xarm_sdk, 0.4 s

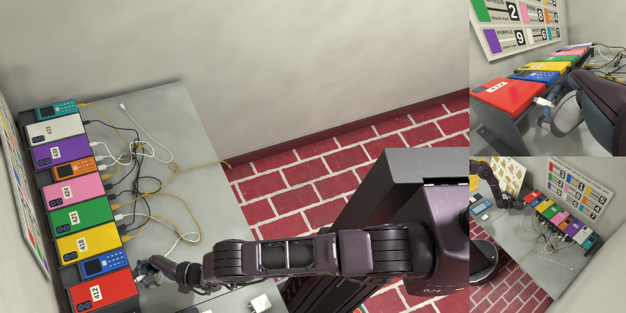R -56 -648 82, 28 -78 -56, -87 -46 20, 1, tips 15 29 89, 15 48 90, 5 36 59, -8 34 53, -17 33 48. Base. Camera 398 -602 1450, -51 15 -84, 9 99 12
arm.set_servo_cartesian([-55.8, -648.0, 81.5, 160.5, -53.5, -46.3])
arm.set_gripper_position(8)
arm.move_thumb(14.5, 29.0, 88.8)
arm.move_index(15.4, 48.4, 90.4)
arm.move_middle(5.4, 36.2, 58.9)
arm.move_ring(-7.8, 33.9, 52.8)
arm.move_little(-17.4, 33.0, 47.8)
base.move(0.0, 0.0, 0.0)

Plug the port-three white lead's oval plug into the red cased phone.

arm.set_servo_cartesian([-56.9, -647.2, 80.3, 162.1, -52.1, -47.9])
arm.set_gripper_position(0)
arm.move_thumb(15.9, 39.8, 84.8)
arm.move_index(17.0, 37.7, 85.5)
arm.move_middle(5.4, 36.2, 56.2)
arm.move_ring(-8.8, 33.9, 50.8)
arm.move_little(-17.3, 33.0, 45.2)
base.move(0.1, -0.2, 0.0)
